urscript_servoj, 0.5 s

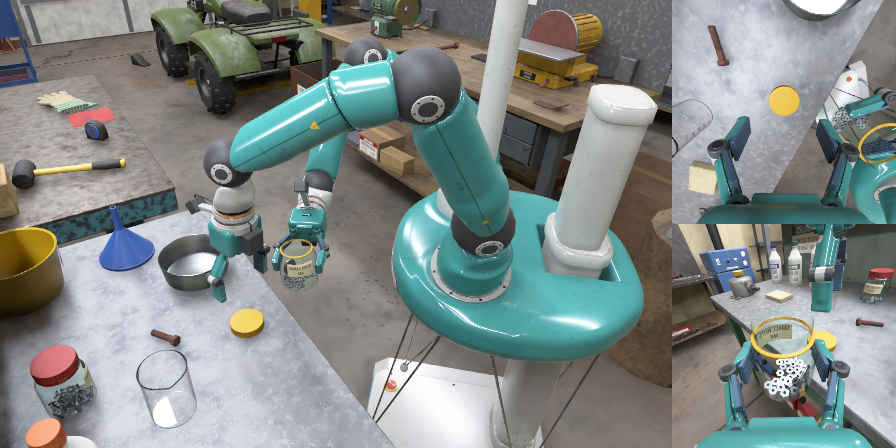R joints -29 59 110 108 56 16, 385 257 80, -7 98 -18, 100 7 -5, 70. L joints 15 16 102 -21 56 150, 457 355 109, 6 -3 -100, -43 -90 0, 82. Torso joints 540. Camera 159 933 657, 18 -81 -56, -98 -22 0
servoj([-0.5138, 1.0274, 1.9286, 1.8894, 0.9756, 0.2878]) # right
rq_move(70) # right
servoj([0.2534, 0.2798, 1.7803, -0.3600, 0.9711, 2.6167]) # left
rq_move(37) # left
set_torso([0.540])

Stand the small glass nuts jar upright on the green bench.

servoj([-0.5185, 1.0250, 1.9425, 1.8852, 0.9513, 0.2316]) # right
rq_move(96) # right
servoj([0.2741, 0.3889, 1.8179, -0.4405, 0.8863, 2.6826]) # left
